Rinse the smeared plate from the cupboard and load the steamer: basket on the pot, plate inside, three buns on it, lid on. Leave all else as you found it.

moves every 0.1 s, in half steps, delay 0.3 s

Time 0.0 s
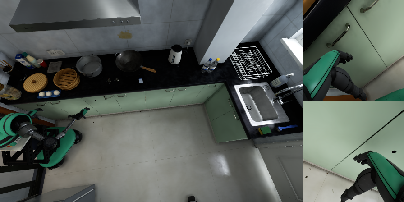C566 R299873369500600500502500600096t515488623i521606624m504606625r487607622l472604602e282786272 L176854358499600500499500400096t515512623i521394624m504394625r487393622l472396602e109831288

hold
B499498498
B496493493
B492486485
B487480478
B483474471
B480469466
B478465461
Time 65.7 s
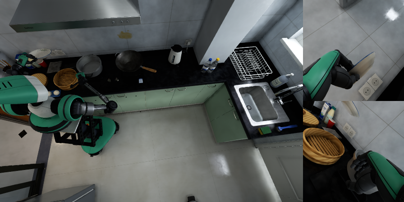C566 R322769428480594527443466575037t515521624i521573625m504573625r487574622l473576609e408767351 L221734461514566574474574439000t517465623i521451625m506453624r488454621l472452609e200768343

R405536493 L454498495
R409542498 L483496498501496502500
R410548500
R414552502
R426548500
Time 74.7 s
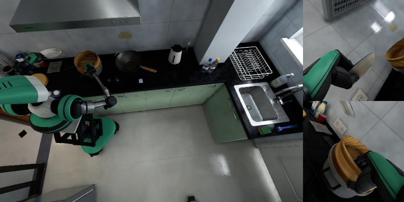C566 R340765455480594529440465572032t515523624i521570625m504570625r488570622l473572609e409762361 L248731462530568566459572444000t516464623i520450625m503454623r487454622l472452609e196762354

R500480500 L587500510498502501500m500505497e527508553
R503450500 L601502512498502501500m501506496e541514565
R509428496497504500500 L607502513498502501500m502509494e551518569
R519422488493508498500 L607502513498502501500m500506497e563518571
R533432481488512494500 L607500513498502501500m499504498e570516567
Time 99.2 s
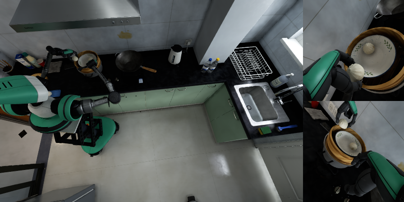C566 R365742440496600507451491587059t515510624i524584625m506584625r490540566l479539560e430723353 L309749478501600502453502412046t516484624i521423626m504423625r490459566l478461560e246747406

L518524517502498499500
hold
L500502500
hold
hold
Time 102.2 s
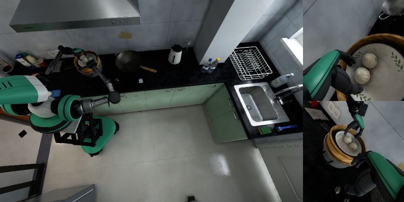C566 R365742440496600507451491587059t515510624i524584625m506584625r490540566l479539560e430723353 L319755488501600503457504410062t515492624i523415626m506415625r490459566l478461560e254741409

L419494418498508501500
L420504420498508501500
L418514424498508501500
L416524428497508502500
L414534432496508501500
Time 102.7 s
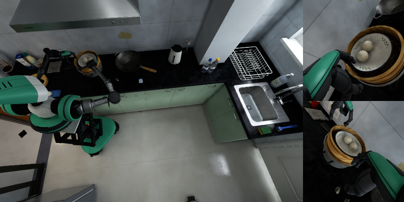C566 R365742440496600507451491587059t515510624i524584625m506584625r490540566l479539560e430723353 L301748469502600504452505412062t515492624i523415626m506415625r490459566l478461560e233749403

L415546436497508500500
L417552439498508501500
L419554441498506501500
L417552442497506500500
L419552441498508501500
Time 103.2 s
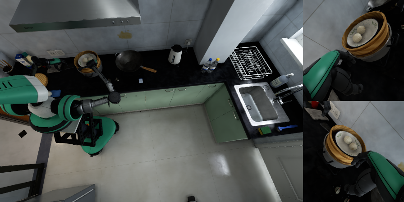C566 R365742440496600507451491587059t515510624i524584625m506584625r490540566l479539560e430723353 L279755450502600504446504416062t515492624i523415626m506415625r490459566l478461560e211757385

L420552442498508501500e453496380
L421552444498508501500e479512381
L419552445498506501500e503524383
L418552444498506501500e520530386
L415552443498506501500
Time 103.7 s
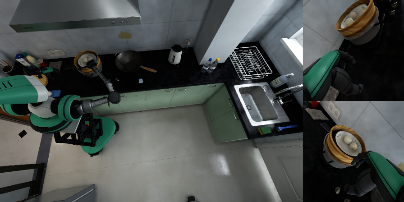C566 R365742440496600508451491587059t515510624i524584625m506584625r490540566l479539560e430723353 L256769434502600504441504420062t515492624i523415626m506415625r490459566l478461560e192757355

L417552442498506501500
L417552442498506501500
L417554442498508501500
L422556446498506501500
L443558460500504500500
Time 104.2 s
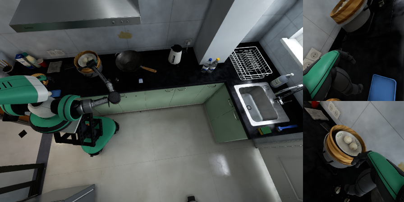C566 R365742440496600507451491587059t515510624i524584625m506584625r490540566l479539560e430723353 L235782419502600503436504423062t515492624i523415626m506415625r490459566l478461560e198764325

L466556478
L486536491498502501500
hold
L500500500
hold
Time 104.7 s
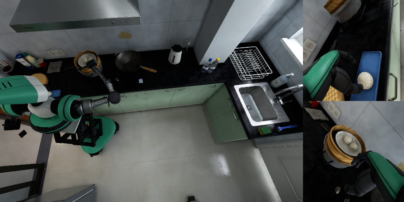C566 R365742440496600508451491587059t515510624i524584625m506584625r490540566l479539560e430723353 L218797407503600504432504427062t515492624i523415626m506415625r490459566l478461560e206765309

L500500500
L500502500500510500500
L499506498500520500500
L499512498500522500500
L499516498500520500500
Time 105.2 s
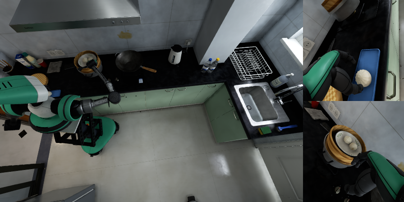C566 R365742440496600508451491587059t515510624i524584625m506584625r490540566l479539560e430723353 L217798406502600503432503427062t515492624i523415626m506415625r490459566l478461560e206765309

L500530500500514500500
L500542500
L500546500
L500540500
L500524500
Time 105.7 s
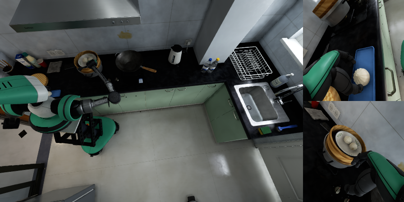C566 R365742440496600508451491587059t515510624i524584625m506584625r490540566l479539560e430723353 L217803406503600502420503440062t515492624i523415626m506415625r490459566l478461560e204764312

hold
hold
Li498507500m498507500
Lt501490500i498509500m498508500
Lt501487500
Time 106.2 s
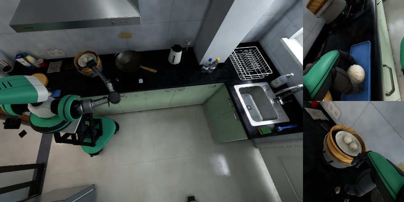C566 R365742440496600508451491587059t515510624i524584625m506584625r490540566l479539560e430723353 L217811406502600502420503440062t515492624i523415626m506415625r490459566l478461560e205766311

hold
hold
hold
hold
hold
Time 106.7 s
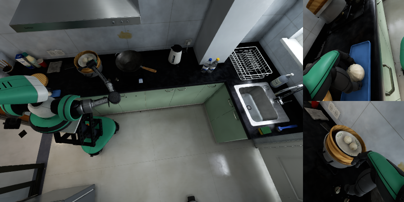C566 R365742440496600508451491587059t515510624i524584625m506584625r490540566l479539560e430723353 L217811406502600502420503440045t516483625i521423626m504423625r490459566l478461560e205765311

hold
L500466500
L504432502
L522418513500502500500
L543422528
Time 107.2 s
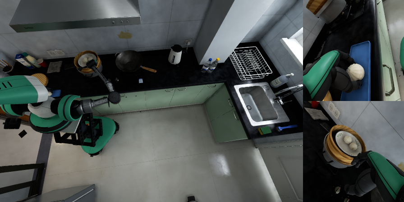C566 R365742440496600508451491587059t515510624i524584625m506584625r490540566l479539560e430723353 L217811406502600502420503440043t516481625i521423626m504423625r490459566l478461560e205765311

L562430543500504500500
L574440552500506500500
L579444556499506498500
L582444556499506498500
L583444558502506499500
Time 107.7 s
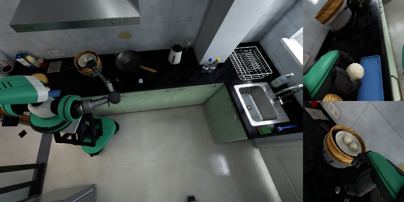C566 R365742440496600508451491587059t515510624i524584625m506584625r490540566l479539560e430723353 L225792412502600502419503441042t516480625i521423626m504423625r490459566l478461560e199763319

L582444556502506499500
L579446556502506499500
L576446556502506499500e502470606
L576446556500506497500e526492608
L580446558500506497500e548508609
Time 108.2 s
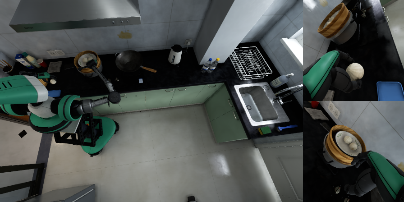C566 R365742440496600508451491587059t515510624i524584625m506584625r490540566l479539560e430723353 L247777427502600502416503446042t516480625i521423626m504423625r490459566l478461560e190755345

L583444558502506499500e564510609
L583442558502506499500
L583444558502506499500
L583446558502506499500
L586452556502506499500
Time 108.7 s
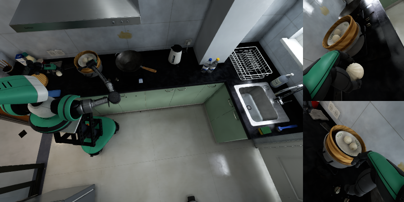C566 R365742440496600508451491587059t515510624i524584625m506584625r490540566l479539560e430723353 L268763442502600501413502451042t516480625i521423626m504423625r490459566l478461560e198753374

L591460555502506499500
L595472554502506499500
L597486553503506498500
L600498550503506498500
L601508549502506499500
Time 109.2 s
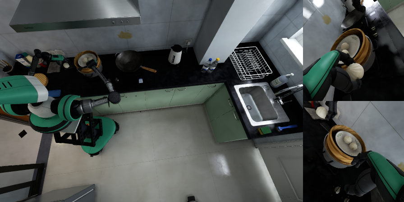C566 R365742440496600507451491587059t515510624i524584625m506584625r490540566l479539560e430723353 L291750458502600500410502456042t516480625i521423626m504423625r490459566l478461560e220747398

L603512548502506499500
L600514548502506499500
L580524538502504499500
L553532525503504498500
L527526513
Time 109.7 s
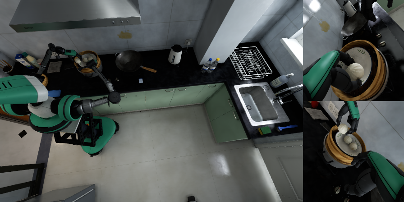C566 R365742440496600507451491587059t515510624i524584625m506584625r490540566l479539560e430723353 L318749471503600500408502462042t516480625i521423626m504423625r490459566l478461560e244739409

hold
L498502501
hold
hold
L502518499
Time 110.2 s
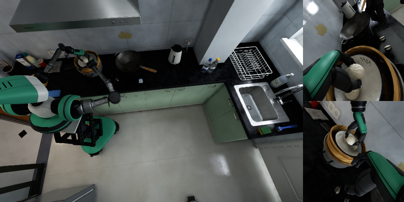C566 R365742440496600507451491587059t515510624i524584625m506584625r490540566l479539560e430723353 L331754477503600501407503464042t516480625i521423626m504423625r490459566l478461560e256736410

L502538496
L500546497
L500544500
L500542500
L499540498
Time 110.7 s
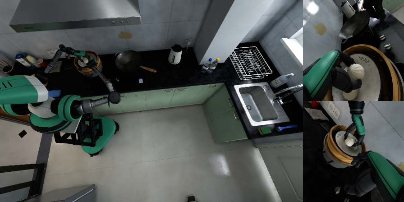C566 R365742440496600507451491587059t515510624i524584625m506584625r490540566l479539560e430723353 L331758477503600502407504464042t516480625i521423626m504423625r490459566l478461560e255738410

L500524500
hold
hold
hold
hold
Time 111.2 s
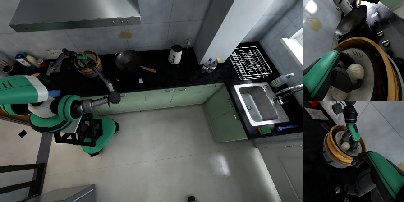C566 R365742440496600507451491587059t515510624i524584625m506584625r490540566l479539560e430723353 L331768477503600502407504464042t516480625i521423626m504423625r490459566l478461560e255743408

hold
hold
L500500500t499507500i503497500m502498500
L500498500t498514500i503490500m502492500
L500494500t498516500
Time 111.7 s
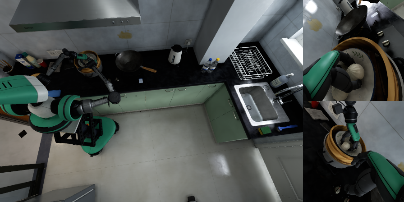C566 R365742440496600508451491587059t515510624i524584625m506584625r490540566l479539560e430723353 L331768477503600502407504464042t516480625i521423626m504423625r490459566l478461560e255743408

L500486500t499513499i500495500
L499456498t500506499
L495428496500498500500t501501500
L475418496500492500500t501496501
L449428495498486501500
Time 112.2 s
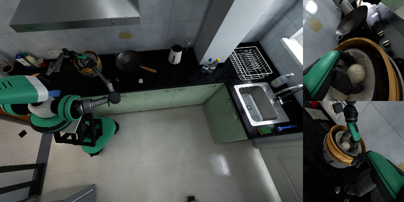C566 R365742440496600507451491587059t515510624i524584625m506584625r490540566l479539560e430723353 L331767477503600502407504464064t514494624i524414626m506415625r490459566l478461560e255742408

L421452494498480501500t500497500
L401476491498474501500
L393490490499472498500e412520483
L393492490497472500500
L393494490498472501500
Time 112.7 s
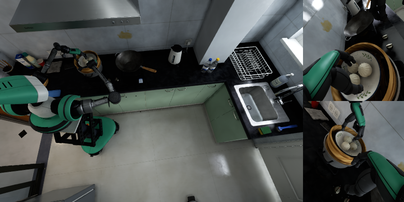C566 R365742440496600508451491587059t515510624i524584625m506584625r490540566l479539560e430723353 L321750476503600502411503455063t515493625i524414626m506415625r490459566l478461560e248738410

L394498489498472501500
L395506483498472501500
L396512480498472501500
L398520476498474501500
L399526475497476500500
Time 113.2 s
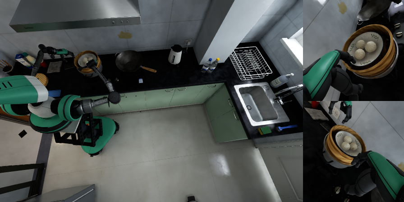C566 R365742440496600507451491587059t515510624i524584625m506584625r490540566l479539560e430723353 L292748473502600502425503433062t515492624i524414626m506415625r490459566l478461560e226743403

L401530474497476500500
L403532473498476501500
L404534474498476501500
L403534473498476501500
L403534473498476501500
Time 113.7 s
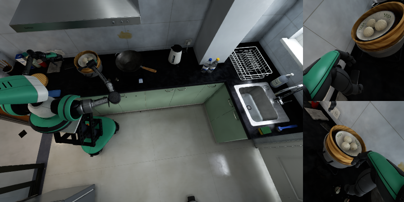C566 R365742440496600507451491587059t515510624i524584625m506584625r490540566l479539560e430723353 L264753467502600502444503417062t515492624i524414626m506415625r490459566l478461560e206747388

L403534473498476501500
L403534473498476501500
L403532473498476501500
L405532473498478501500
L405534473498478501500e485502436
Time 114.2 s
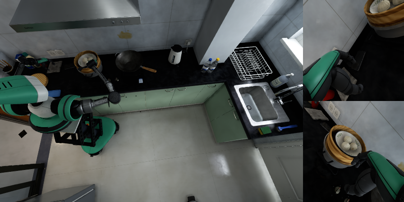C566 R365742440496600507451491587059t515510624i524584625m506584625r490540566l479539560e430723353 L238763460501600502464502407062t515492624i524414626m506415625r490459566l478461560e190745368

L403534473498476501500
L400536472498474501500
L400536472498476501500
L400536472498476501500
L400536472498476501500
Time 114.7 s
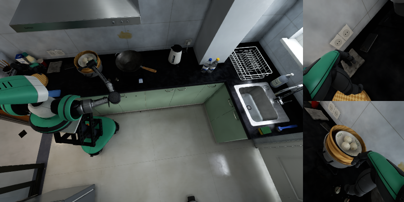C566 R365742440496600507451491587059t515510624i524584625m506584625r490540566l479539560e430723353 L212771453501600501485501401062t515492624i524414626m506415625r490459566l478461560e183743350

L401536471498476501500
L401536471498476501500
L408536474498476501500e507510480
L434544482498482501500
L463546490498490501500
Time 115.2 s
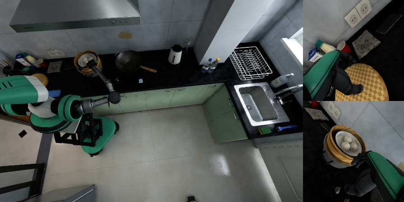C566 R365742440496600508451491587059t515510624i524584625m506584625r490540566l479539560e430723353 L185780445500600501507501400062t515492624i524414626m506415625r490459566l478461560e187752339

L485532496
hold
L500500500
hold
L500504500t500497500i500501500m500503500
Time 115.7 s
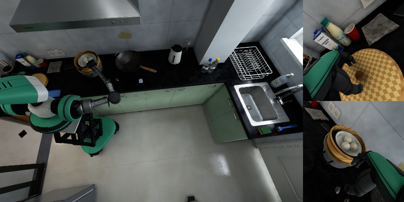C566 R365742440496600507451491587059t515510624i524584625m506584625r490540566l479539560e430723353 L170791441500600500521500402062t515492624i524414626m506415625r490459566l478461560e189755335

L495520506t500492500i500507500m500508500
L491538512t500488500i500510500m500512500
L492544509t500489500i500511500m500512500
L496540505t500490500i500512500m500511500
L500530500t500491500i500507500m500505500
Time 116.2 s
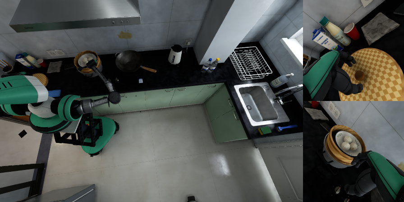C566 R365742440496600508451491587059t515510624i524584625m506584625r490540566l479539560e430723353 L169792441500600500520500402057t515489624i524417626m506418626r490459566l478461560e189755336

L502520499t500501500i500507500m500504500
L500512500t501494498i500504498m500503498l501499499
Lm500504498r500500498l501499498
Lt501489498i499505499m500507498r500500497l501500497
Lt500488498m500507499r500500497l500500497
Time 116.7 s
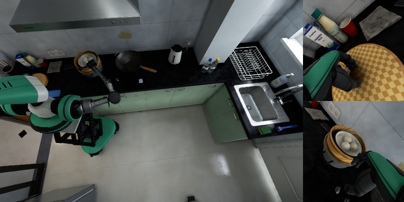C566 R365742440496600508451491587059t515510624i524584625m506584625r490540566l479539560e430723353 L168802442500600500520500402030t515477625i524432626m506432626r490459566l478461560e191757337

Lt500488498i499505500m500508499r500500498
Lt500486497m500508497r500499498l500499498
L500496500t501485497i500506498m500510497r500499498
L500470500t501483496r500499497l501499498
L504440499t501484496l500499498
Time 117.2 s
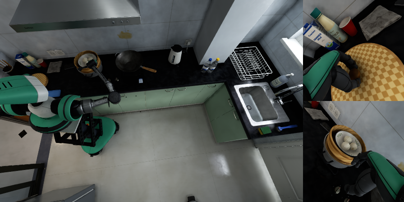C566 R365742440496600508451491587059t515510624i524584625m506584625r490540566l479539560e430723353 L168802442500600500520500402027t515476624i523436625m506433626r490459562l479461556e191757337

L521424504500502500500t501485496r500499497l500499498
L542426509500506500500t500488497i499504499m499508497l500499498
L565432517500510500500r500499498l500499498
L584440522500512500500r500499498e486478518
L593444525500512500500l500500499e485472526
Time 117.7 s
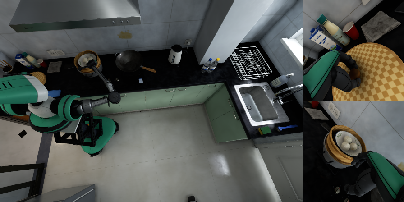C566 R365742440496600507451491587059t515510624i524584625m506584625r490540566l479539560e430723353 L170793443500600500520500402026t515476624i524437625m507433626r490458559l478459553e189755337

L595446524500512500500e485470531
L594444522500514500500e485464536
L594446522499514498500
L595444524499514498500t500489498
L592444524502514499500
